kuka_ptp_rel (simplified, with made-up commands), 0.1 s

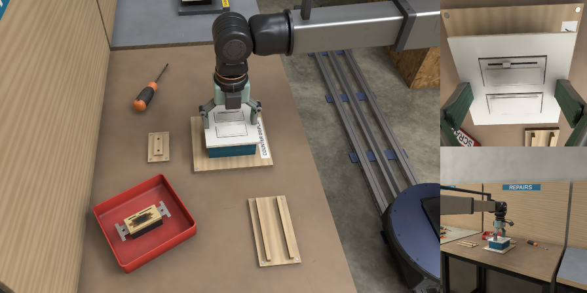R joints 1 88 176 176 0 -88 90, 861 -9 68, 0 0 -100, -100 0 0, 96. Torso joints 701. Base. Camera 944 572 700, -7 -63 -77, -99 11 0

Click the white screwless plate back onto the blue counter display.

; hold
